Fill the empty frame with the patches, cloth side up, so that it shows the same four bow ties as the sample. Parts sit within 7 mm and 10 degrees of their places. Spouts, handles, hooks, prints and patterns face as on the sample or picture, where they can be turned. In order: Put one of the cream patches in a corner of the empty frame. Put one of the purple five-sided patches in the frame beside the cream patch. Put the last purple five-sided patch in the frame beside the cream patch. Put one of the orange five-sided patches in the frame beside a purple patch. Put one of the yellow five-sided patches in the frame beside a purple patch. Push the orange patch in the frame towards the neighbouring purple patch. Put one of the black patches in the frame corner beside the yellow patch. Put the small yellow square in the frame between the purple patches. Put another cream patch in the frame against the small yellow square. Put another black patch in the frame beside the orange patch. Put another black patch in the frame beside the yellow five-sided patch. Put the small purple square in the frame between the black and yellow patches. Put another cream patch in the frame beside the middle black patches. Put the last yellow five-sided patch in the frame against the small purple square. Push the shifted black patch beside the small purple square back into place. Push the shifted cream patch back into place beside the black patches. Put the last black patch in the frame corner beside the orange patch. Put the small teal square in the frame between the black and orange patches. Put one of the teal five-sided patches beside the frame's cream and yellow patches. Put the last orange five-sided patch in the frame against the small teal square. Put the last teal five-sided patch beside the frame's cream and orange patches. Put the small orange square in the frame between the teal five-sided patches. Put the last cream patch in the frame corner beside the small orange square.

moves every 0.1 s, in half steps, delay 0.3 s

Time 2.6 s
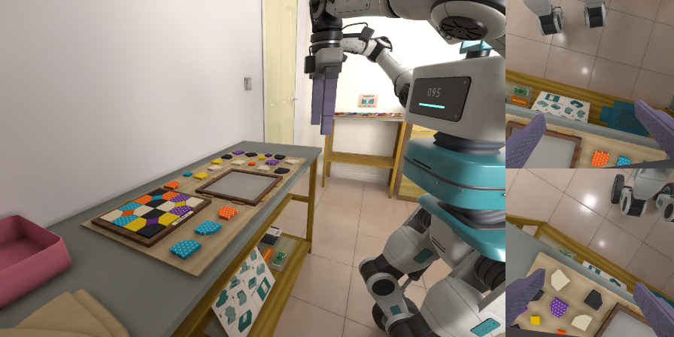C520 R572534495500600500490500400128e641473524 L545532396500600500491500400128e569482326

hold
L504500491
L509500477
L516500453
L526500428
L534500407
L538500395e541512401
L539498390e551514401
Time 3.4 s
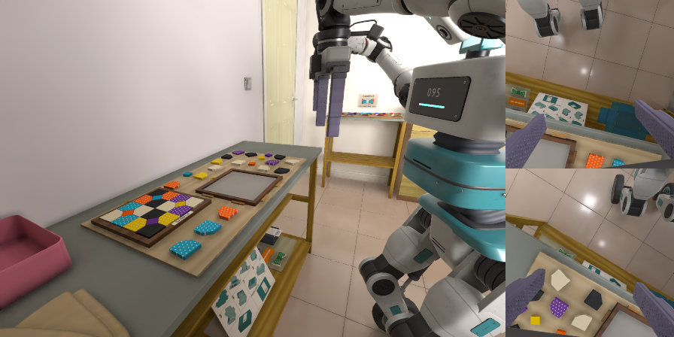C520 R572534495500600500490500400128e641473524 L549532386500600500491500400128e571483316

L541498390
L540500388
L540500388
L538500395
L535500405
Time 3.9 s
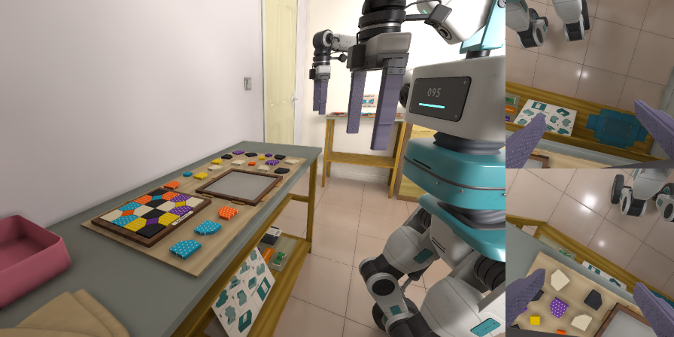C520 R572534495500600500490500400128e641473524 L559532356499600501491501400128e585489289

L527500424
L518498447
L511498471
hold
hold
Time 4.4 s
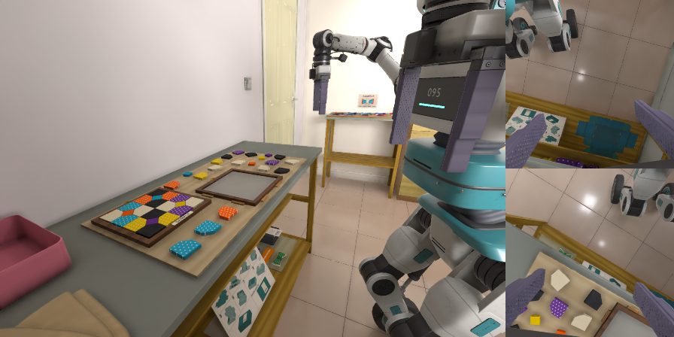C520 R572534495500600500490500400128e641473524 L568532333500600501491501400128e601498274

hold
hold
R501500506500504500500
R502500511499512502500
R502500518499520502500
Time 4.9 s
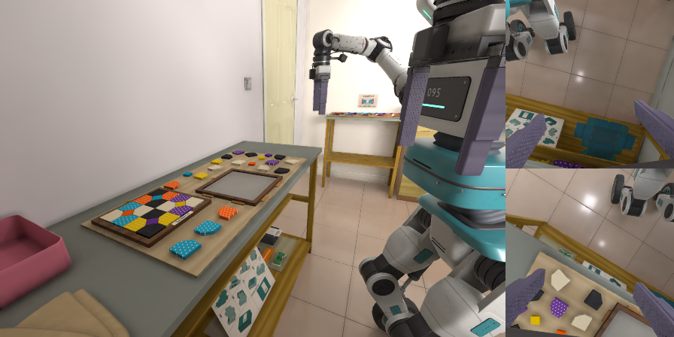C520 R572534495500600500490500400128e641473524 L568532332500600500491500400128e602498273

R503500524498526503500 L500500500
R504502532496534502500e521510508
R507504539496540502500e526512509
R507506542496546502500e526518511
R510510544493554503500e528524515
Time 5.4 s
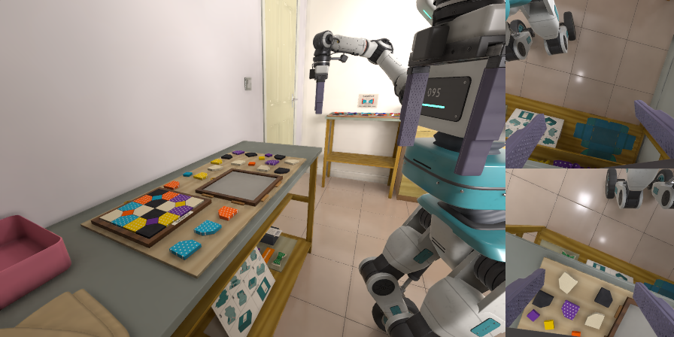C520 R573534500498600498470497405128e645476526 L568532332500600500491500400128e602498273

R511514547492560501500e531526515 L500500500
R511518550490562500500e530532516
R512524548488566499500e528538515
R512532545487570498500 Le503496500
R513538541485572494500
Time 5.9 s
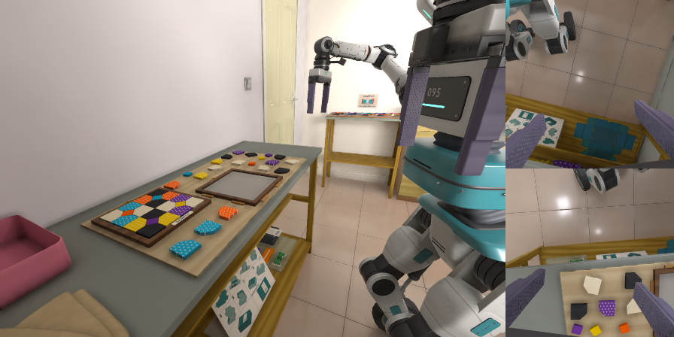C520 R576538514493599491422490438128e653483530 L568532332500600500491500400128e602498273

R511542537483574493500e516550516
R508548530483574490500e513558516
R504554522482574487500e504558515
R498558513482574484500e498558513
R494560505482572480500e489558512
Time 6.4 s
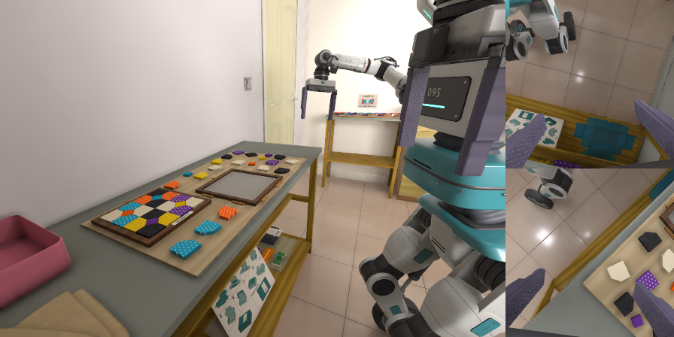C520 R579549524490598481401491505128e659497534 L568532332500600500491500400128e602498273

R488562496482570477500e480554511
R484562488485568477500e476550510
R478558482489564475500
R473554476490562473500
R471552472494560471500e453538501 Le500502500
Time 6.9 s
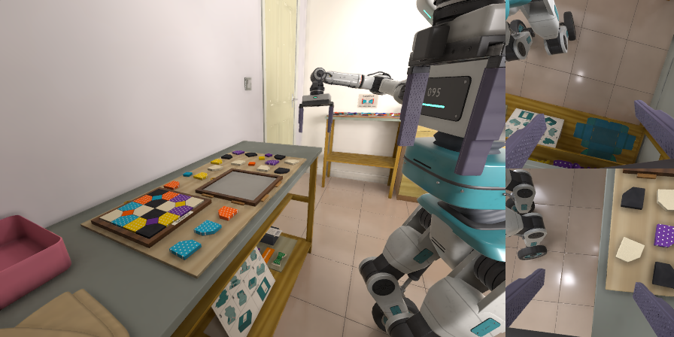C520 R576565524493595471422512561128e655512537 L568532332500600500491500400128e602498273

R469544471498558472500e450526501
R465536470502556472500e445518498
R467534474507552473500e445512495
R467526477513550475500e446504493
R468520480516548477500e445500491
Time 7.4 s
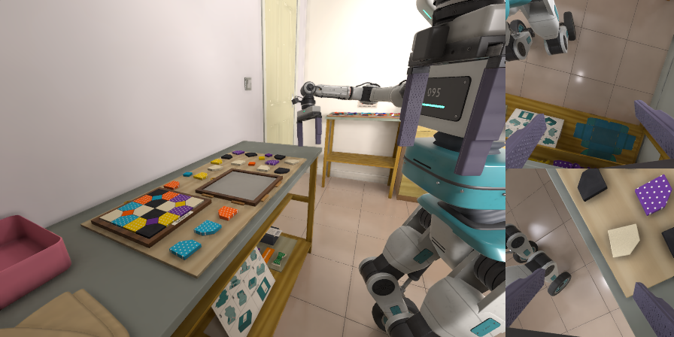C520 R568577517501595468471530591128e642521537 L568532332500600500491500400128e602498273

R468514487517548480500e448492490
R469508492519546484500e454486489
R471502496522542486500e456480489
R473498500524540490500e459478488
R474494506525538493500e465474487 Le499500502
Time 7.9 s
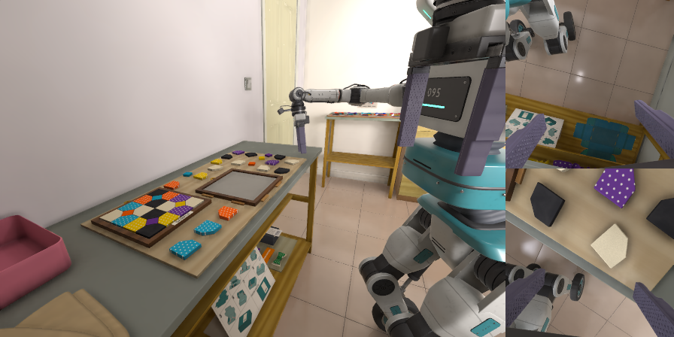C520 R558582512510598482524515596128e627520534 L568532332500600500491500400128e602498273

R476490510523536495500e472474488
R479486512521534498500e472476488
R482486514520530499500e476472488
R485486514519526501500e483474490
R486486512516522502500e484484491
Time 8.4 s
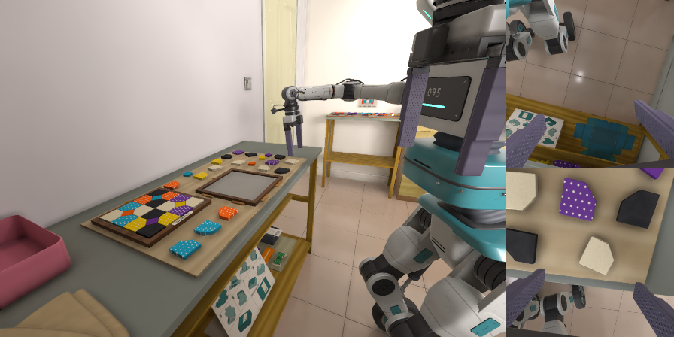C520 R552580514512599498554495584128e617513531 L568532332500600500491500400128e602498273

R489488512513518502500e486488492
R491492509512512501500e490486493
R494494505507508500500e492488494
R498496503504506501500
R499498502502502501500
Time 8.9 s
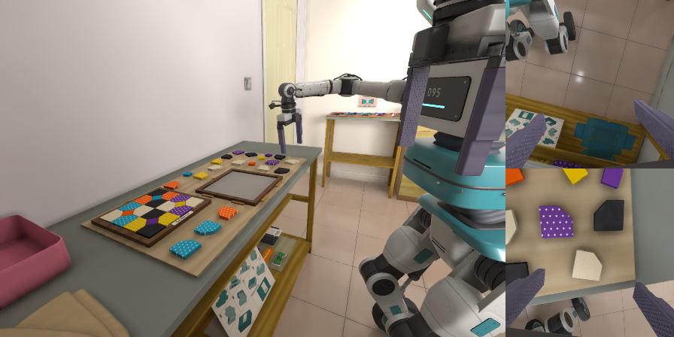C520 R549577517512599511570483570128e613508528 L568532332500600500491500400128e602498273

hold
hold
R500502500500500500460
R502510501500500500460
R502522501500500500460
R500540500
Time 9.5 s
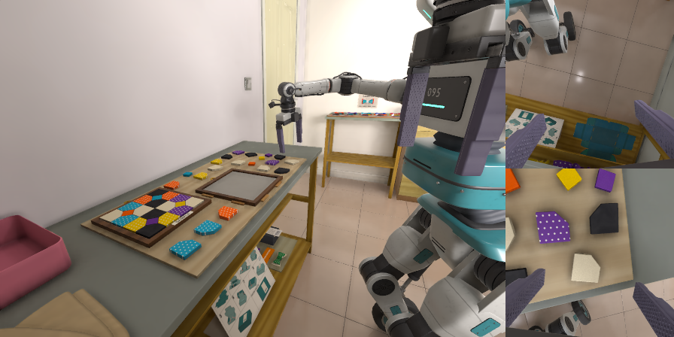C520 R548577518512599512571483568128e613507528 L568532332500600500491500400128e602498273

R500554500500500500460
R500548500500500500460
R500530500500500500475
R500512500
R500504500
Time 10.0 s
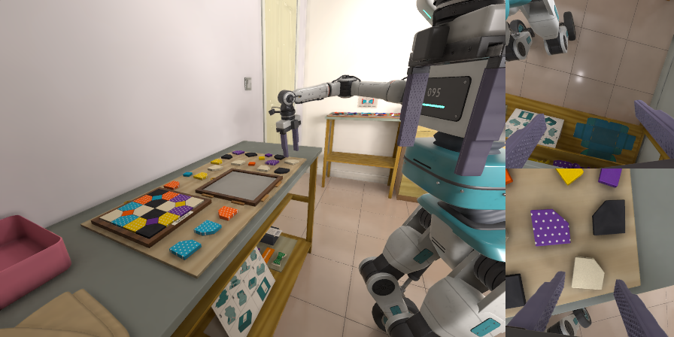C520 R548587518512599512571483568051e612511528 L568532332500600500491500400128e602498273

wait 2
R500500500
R500504500
R500508500
R498510499
R498510499
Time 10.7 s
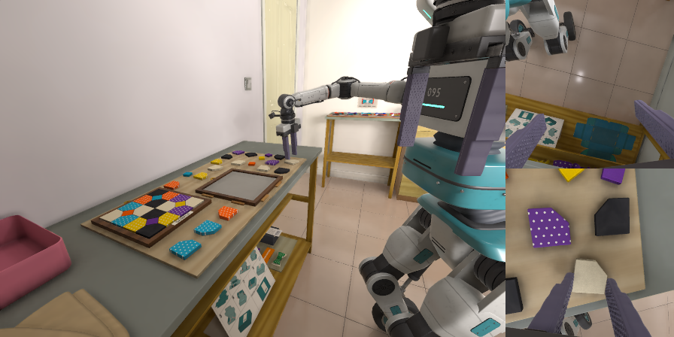C520 R548589518512599512571483568046e612512528 L568532332500600500491500400128e602498273

R500510500
R500510500
R498510499
R500510497
R501508498
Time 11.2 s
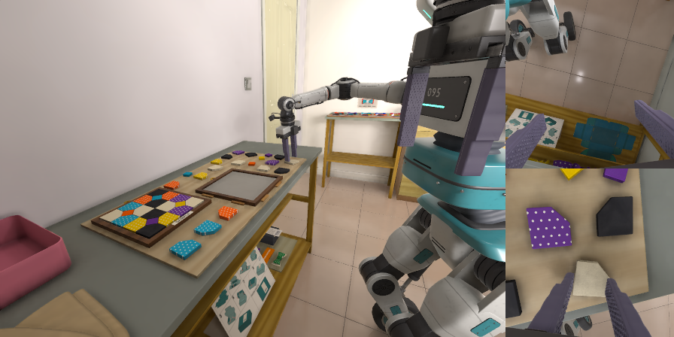C520 R548592518512599512571483568046e612513528 L568532332500600500491500400128e602498273

R500508500
R500510500
R500510500
R500510500
R500510500
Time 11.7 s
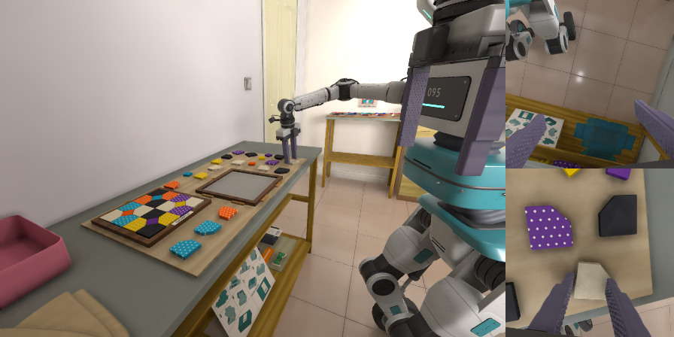C520 R548595517512599512571483568046e611514528 L568532332500600500491500400128e602498273

R500512500
R500500500
hold
hold
hold
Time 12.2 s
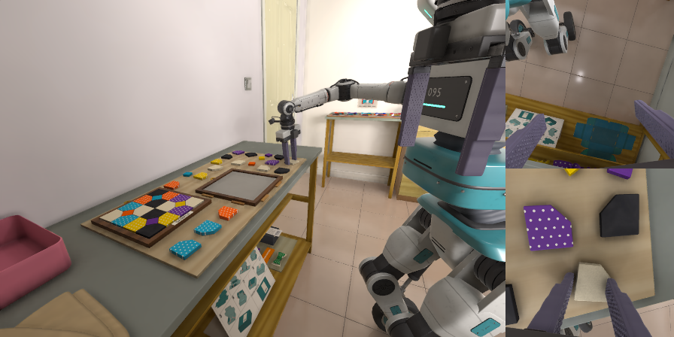C520 R548595517513598512571482568046e611514528 L568532332500600500491500400128e602498273

hold
hold
R500504500499500502500
R499508502499500502467
hold
hold
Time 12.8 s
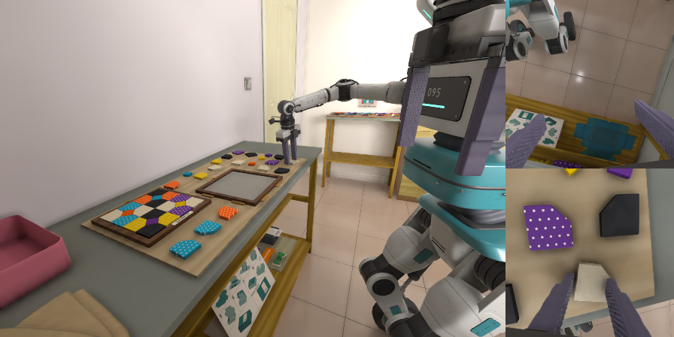C520 R548595517512599512571483568046e611514528 L568532332500600500491500400128e602498273

hold
hold
hold
hold
R498502496497498500493
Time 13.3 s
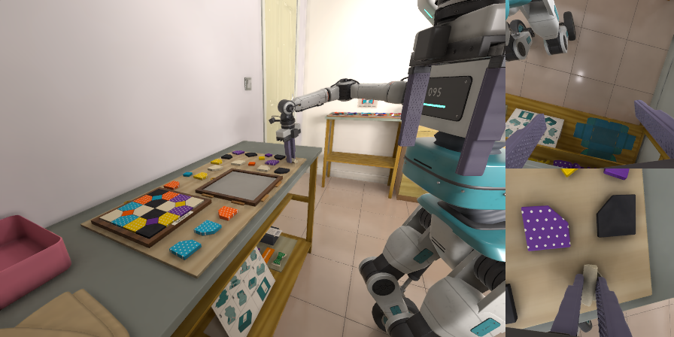C520 R549595518512598512571483568019e611514528 L569532332500600500491500400128e602498273

R496488495
R491464489499490502500
R486444478503478500500
R473446462504458498500
R463462445505442496500
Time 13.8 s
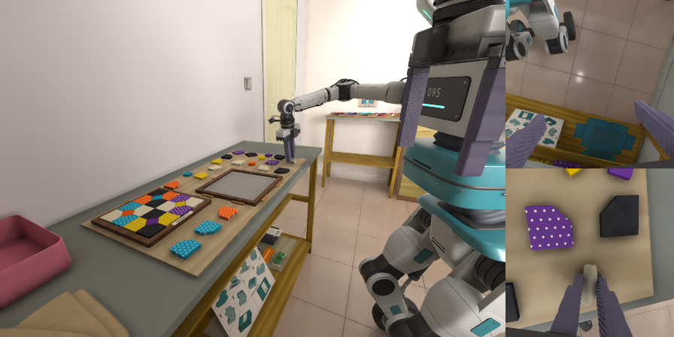C520 R548593517512599511570483570019e612513528 L568532332500600500491500400128e602498273

R456480434508432496500
R450494428508424499500
R448500424507422500500e453490462
R448500424507422500500e459490464
R450500425509422501500e464492465
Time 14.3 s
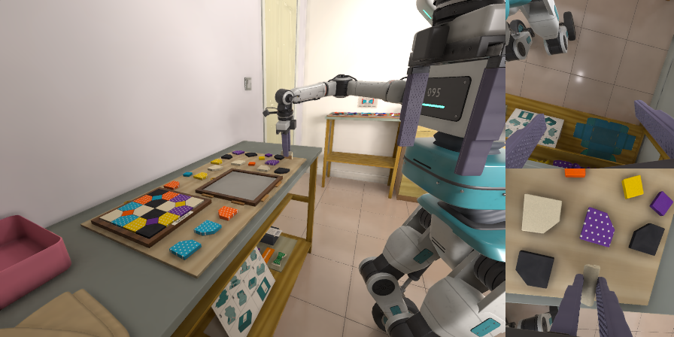C520 R539583504506598521528478594019e601509521 L568532332500600500491500400128e602498273

R450500425508420503500e472496470
R450500425507420505500e475496473
R450498425505422506500
R454500430505428506500
R460500439504436505500
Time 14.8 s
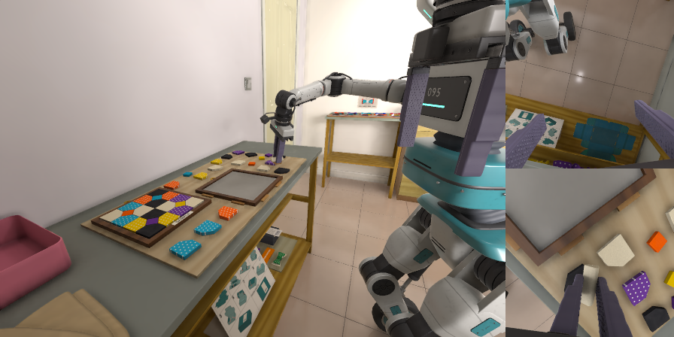C520 R523583481484595526451469581019e591507511 L568532332500600500491500400128e602498273

R470506456502454504500
R481512472500470503500
R490508486500484503500
hold
hold
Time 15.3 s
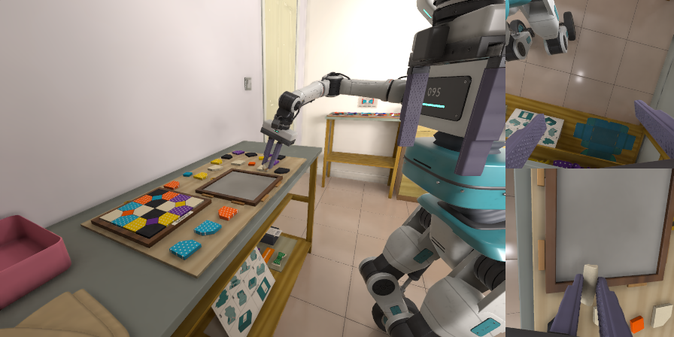C520 R514583467469594518419465547019e588508507 L568532332500600500491500400128e602498273

hold
R500528500
R502552501500502497500
R507544497493502485500
R511518495487502474500
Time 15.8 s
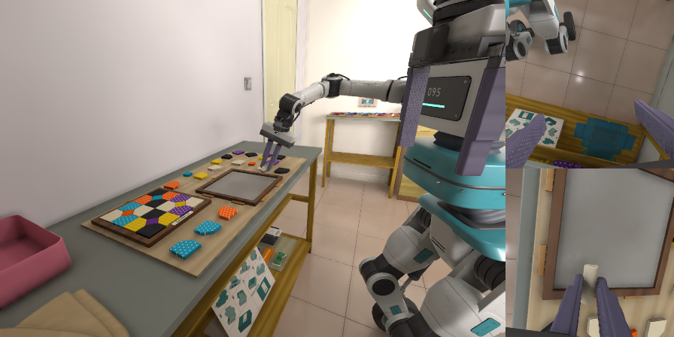C520 R513584466467593516418464544019e587509507 L568532332500600500491500400128e602498273

R507508497483500468500
R497510500483500468500
R496512502489500480500
hold
hold
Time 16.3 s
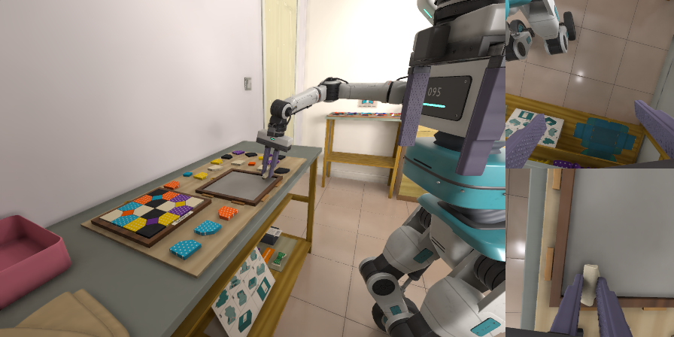C520 R514591466486599507413484547019e584513502 L568532332500600500491500400128e602498273

R500500500500500500540
R501498498500500500540
R500498500500500500540
R500498500500500500540
R500498500500500500540
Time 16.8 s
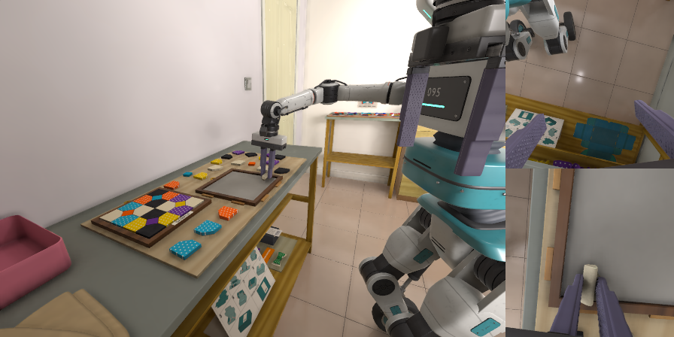C520 R514593465492600504412491547019e583514501 L568532332500600500491500400128e602498273

R500500500500500500528
hold
hold
hold
hold
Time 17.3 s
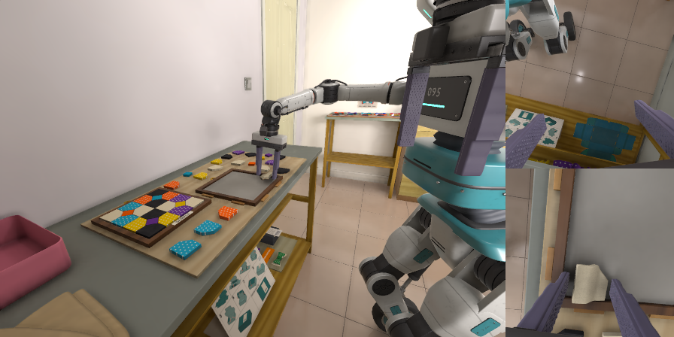C520 R514593466492600504412491547059e583514501 L568532332500600500491500400128e602498273

R500498500498500499500
R504488498494500491500
R507480497492500484500
R503484495494500488500
R501494498
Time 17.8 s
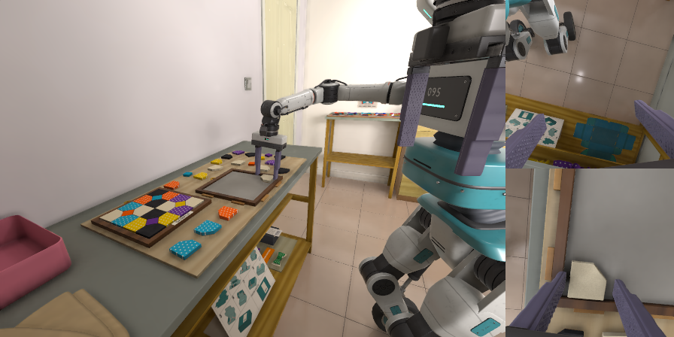C520 R514592466493600503412492547068e583514501 L568532332500600500491500400128e602498273

hold
hold
R512498494498500496500
R525494486495500489500
R538492481493500485500
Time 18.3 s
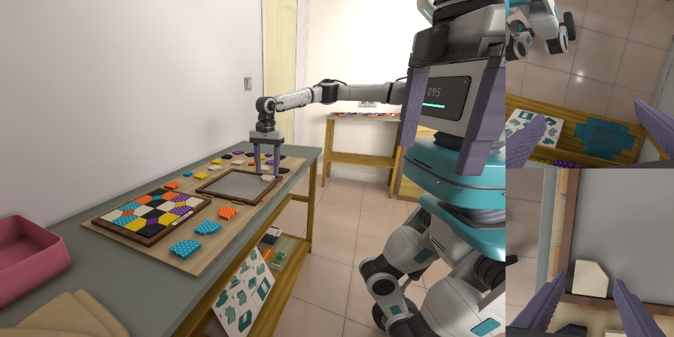C520 R515589465500600500412500548068e582514499 L568532332500600500491500400128e602498273

R546494476490500483500
R534508483492500487500
R516520492497500493500
R507520497
R503514500
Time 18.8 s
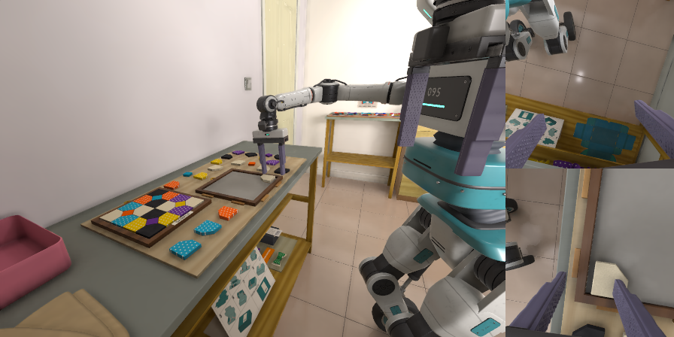C520 R524588461511599494413513547068e582515500 L568532332500600500491500400128e602498273

R503506500
R507504500
R510504500498498499500
R513504499
R511502498
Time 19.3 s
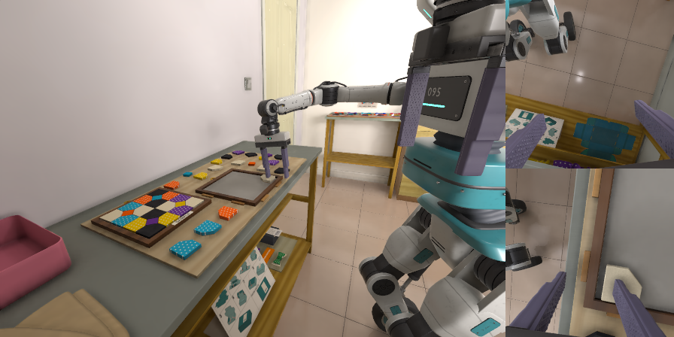C520 R525592460512599493413514547069e583516501 L568532332500600500491500400128e602498273

R508502499
R504500501
R502498501
R499490502502500501500
R492484504502500504500
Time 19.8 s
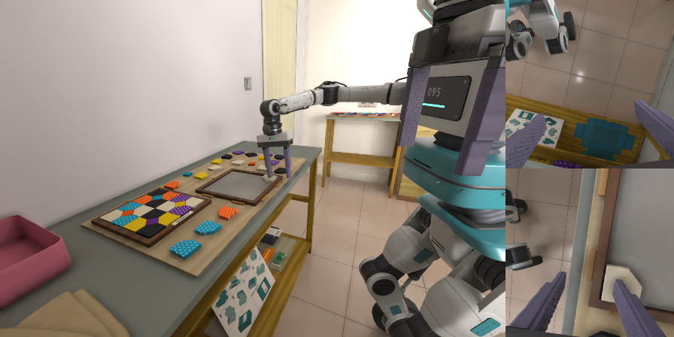C520 R528592460513599493413514546068e584516502 L568532332500600500491500400128e602498273

R483482507504500508500e500484500
R477486511506500509500e500480497
R484492508504500508500e502490501
Re502498501
Le500498500
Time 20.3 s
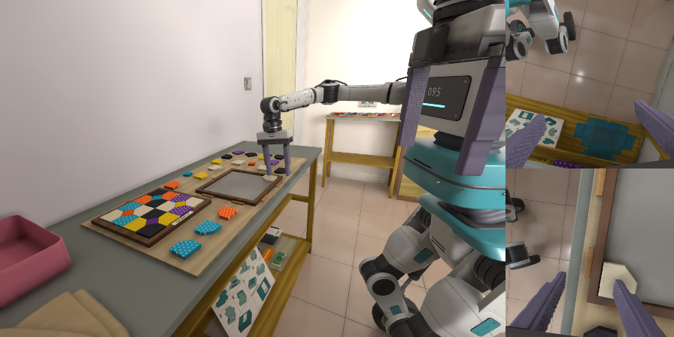C520 R525588461508600496412509547068e584513502 L568532332500600500491500400128e602498273

Re498498499
hold
hold
hold
B507500502
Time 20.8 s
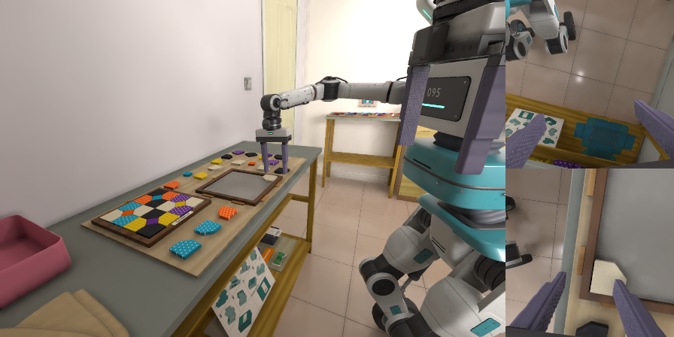C520 R524588462506600497412507547068e584512502 L568532332500600500491500400128e602498273

B518500505
B531500508
B542500510
B551501513
B557501515
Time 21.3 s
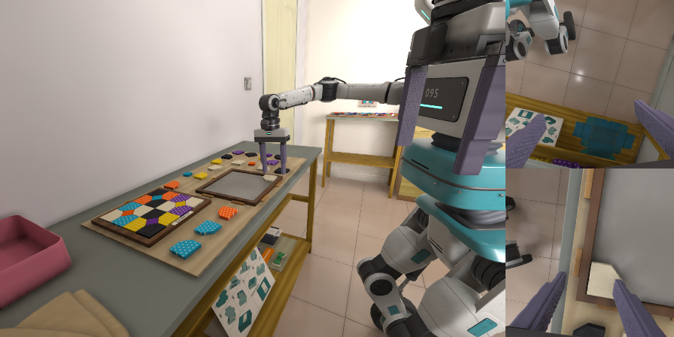C520 R518588461506600497411507546068e575512502 L564532331500600500492500400128e596498273

R498502499 B562501516
B563501516
B562501516
B557501515
B551501513
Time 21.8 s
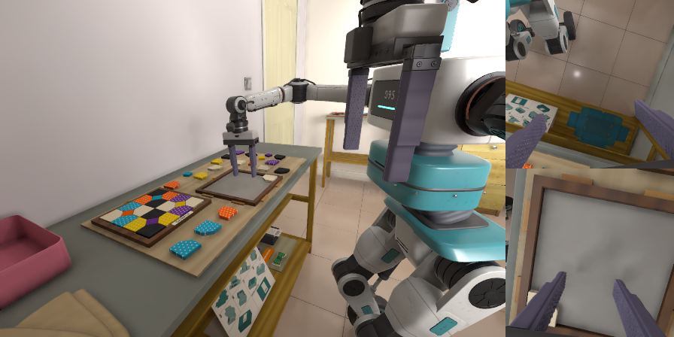C520 R481588455506600497409507541068e538512499 L534532328500600500498500400128e572498272

B542500511
B532500508
B520500505
hold
hold
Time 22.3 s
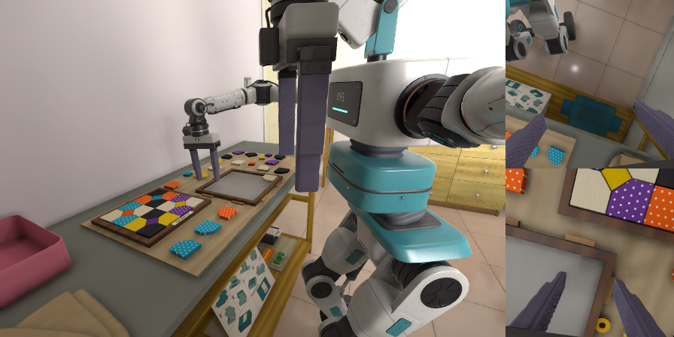C520 R454588449507600498407507536068e507512496 L513533325500600500502500400128e552498270

hold
hold
hold
hold
hold
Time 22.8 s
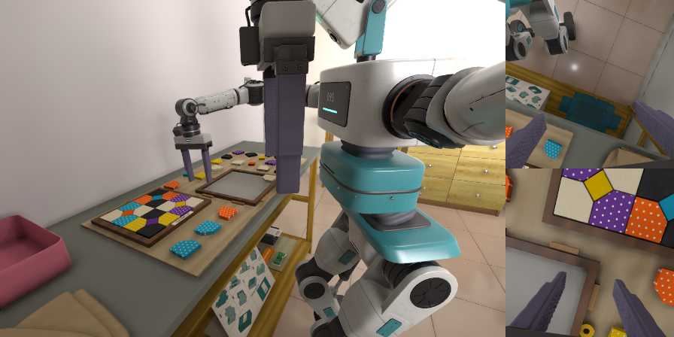C520 R451588448507600498407507536068e506512495 L510532324500600500503500400128e551498270

R502494514500506500477
R507490532502516501500
R514488556502528504500
R518488579502536504500
R522488597502544504500
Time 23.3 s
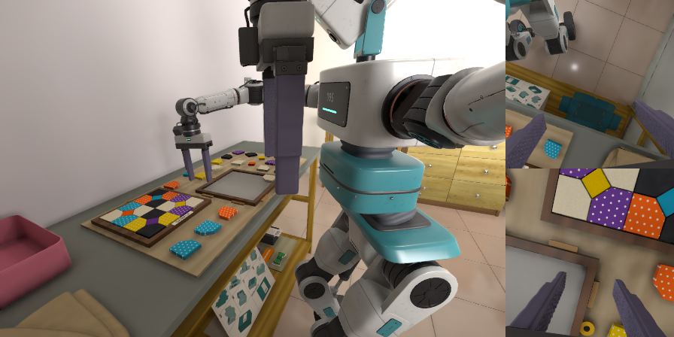C520 R451587451506600498409506541068e507512498 L510532324500600500503500400128e550498270

R525490603502550504500
R525492606505552503500
R525492606505550503500
R525494606506550502500
R524496608506550502500e554494541
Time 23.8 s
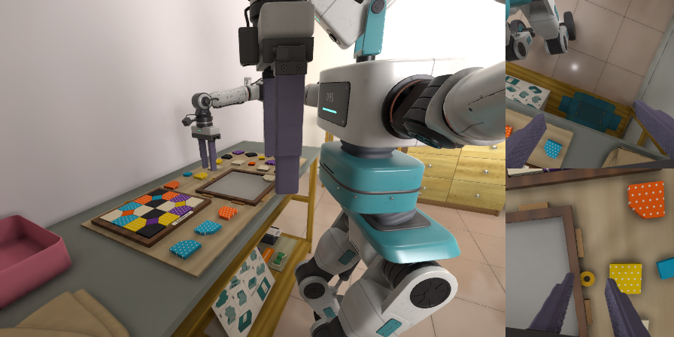C520 R458584480500600499438500578045e521510517 L510532324500600500503500400128e550498270

R524498608506550502500
R524498608506552502500
R524500608507552500500
R525500606507550500500
R524502608507550500500
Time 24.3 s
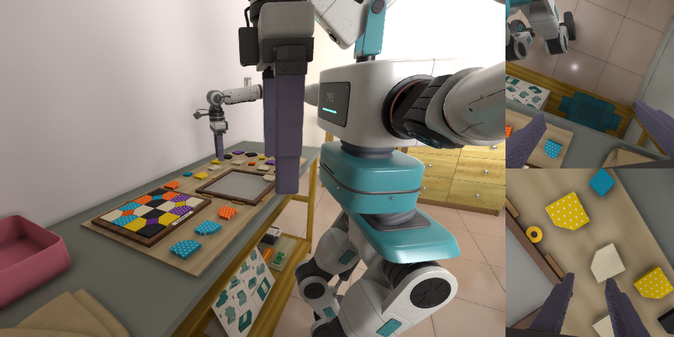C520 R464583507499600504477496597045e536511528 L510532324500600500503500400128e550498270

R524504608507550500500
R525508606507550497500
R524508605507550497500
R524510608507550497500
R525512606507550497500
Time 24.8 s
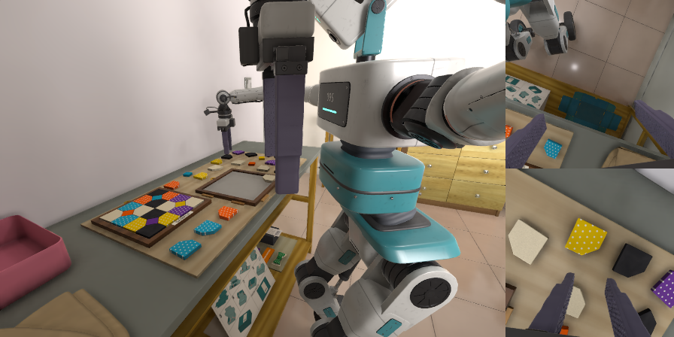C520 R471584536503600509525490596045e544513532 L510532324500600500503500400128e550498270

R521512598507546497500e481498492
R518512586507540497500
R512510562506530499500
R508512540504520498500
R503508520
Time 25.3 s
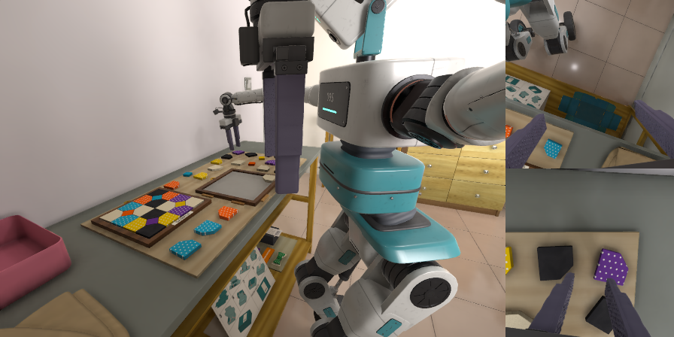C520 R477587563510599511564485575045e541513531 L510532324500600500503500400128e550498270

R501502506
hold
R500500500500500500500
hold
hold
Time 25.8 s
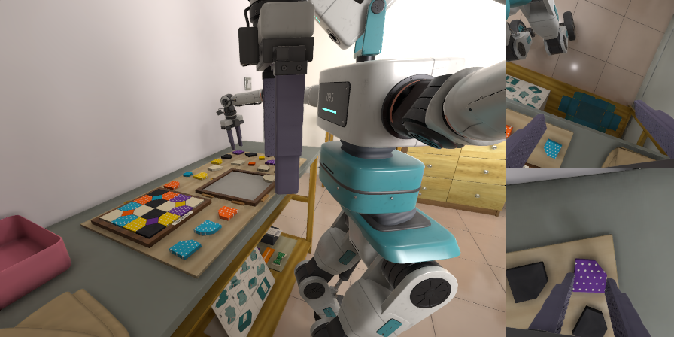C520 R479588569512599512571483569045e539514530 L510532324500600500503500400128e550498270

R497508498500496500500
R497518498500494500500
R497526498
R498528499500498500500
R500524500
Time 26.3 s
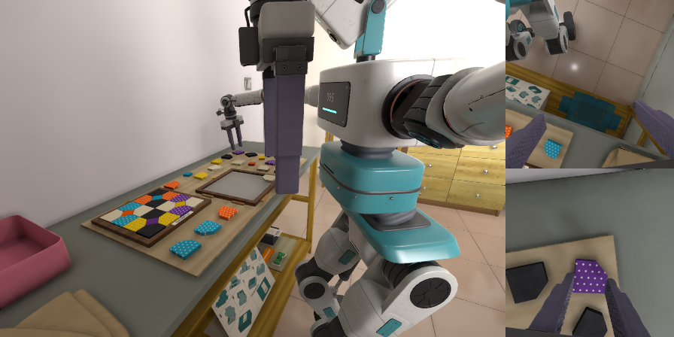C520 R478590569512599512569483570045e538515529 L510532324500600500503500400128e550498270

R499518502
R500512500
R500508500500500500468
hold
hold
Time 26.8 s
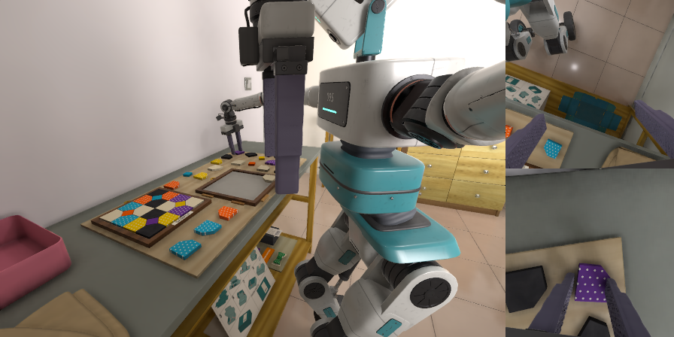C520 R478595569512599512569483571046e537517529 L510532324500600500503500400128e550498270

hold
hold
hold
hold
hold
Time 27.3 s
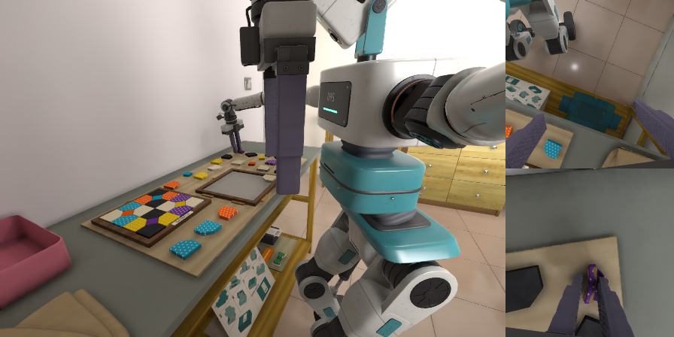C520 R479595570513598514569481570018e537517529 L511532324500600500503500400128e550498270

R491512491495498504495
R491502491
R493488490
R496466482498490503500
R505446476499478502500
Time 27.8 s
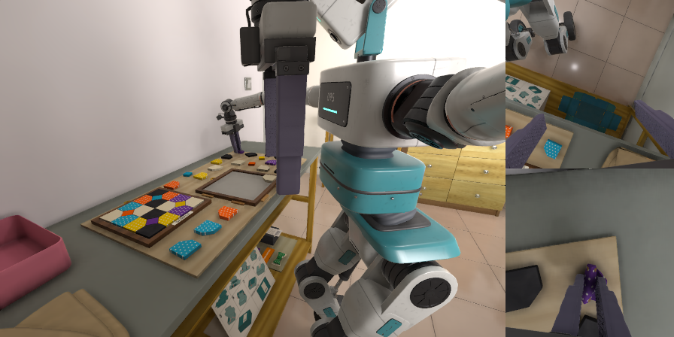C520 R479594569513598514568481571016e537517529 L510532324500600500503500400128e550498270

R510446458500458500500
R514462442501442498500
R518482429504430498500
R519494421504424498500
R519500418504422498500
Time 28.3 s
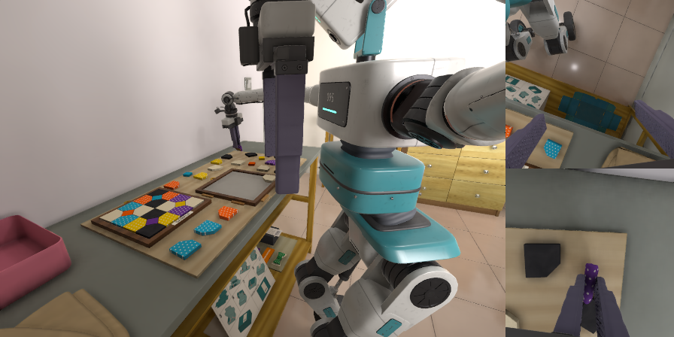C520 R480583560508598517544481588015e548513534 L510532324500600500503500400128e550498270

R519502418503420500500
R519502418503420500500
R519502418503420500500
R519502418503420500500
R519500418502420501500
